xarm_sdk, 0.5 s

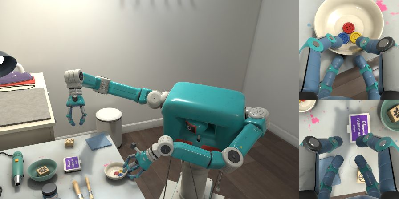R 493 -512 192, 41 29 -87, -10 -93 -36, 30, tips 0 -22 123, 22 0 123, 0 22 123, -22 0 123. L 516 -246 24, 28 -70 -66, -49 -70 53, 31, tips 0 22 123, 22 0 123, 0 -22 123, -22 0 123. Camera 1350 125 807, -86 -29 -42, -35 94 5
right.set_servo_cartesian([492.5, -511.7, 191.9, -157.7, -20.6, -14.1])
right.set_gripper_position(205)
right.move_thumb(0.0, -22.0, 122.9)
right.move_index(22.2, 0.0, 122.8)
right.move_middle(0.0, 21.8, 123.0)
right.move_ring(-21.8, 0.0, 122.8)
left.set_servo_cartesian([516.5, -246.1, 24.5, 141.4, -32.4, -11.9])
left.set_gripper_position(208)
left.move_thumb(0.0, 22.2, 123.4)
left.move_index(21.8, 0.0, 123.1)
left.move_middle(0.0, -22.0, 123.2)
left.move_ring(-21.6, 0.0, 123.4)

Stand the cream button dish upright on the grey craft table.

right.set_servo_cartesian([492.5, -511.6, 191.9, -157.7, -20.6, -14.1])
right.set_gripper_position(207)
right.move_thumb(0.0, -22.1, 122.9)
right.move_index(22.4, 0.0, 122.9)
right.move_middle(0.0, 21.9, 123.0)
right.move_ring(-21.7, 0.0, 122.9)
left.set_servo_cartesian([513.5, -243.3, 31.4, 118.9, -41.5, 1.8])
left.set_gripper_position(205)
left.move_thumb(0.0, 21.5, 122.9)
left.move_index(21.6, 0.0, 123.0)
left.move_middle(0.0, -22.6, 123.4)
left.move_ring(-21.6, 0.0, 123.5)
